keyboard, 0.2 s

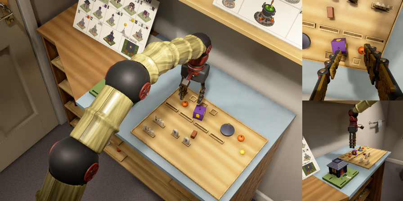R 151 1184 924, -1 100 1, -90 -1 44, 52. Base. Camera 1305, 0 80 61, 100 0 0

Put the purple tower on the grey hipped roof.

> d22 f10 s10 q1
